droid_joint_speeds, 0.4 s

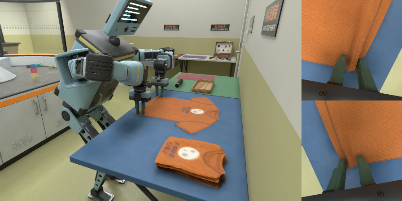R joints 137 40 -111 133 -90 74 2, 369 -147 14, 0 1 -100, 100 -1 0, 23. L joints 124 43 -98 132 86 -84 -2, 378 152 14, 0 0 -100, -100 1 0, 23. Torso joints 319. Base. Camera 762 -1008 439, -34 87 -35, 93 36 0

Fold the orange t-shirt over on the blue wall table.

[0.01, 0.00, 0.00, 0.01, -0.01, 0.01, 0.02, 0.86, 0.00, 0.00, 0.00, 0.01, 0.00, 0.00, 0.00, 0.86, 0.000, 0.000, 0.000, 0.000]
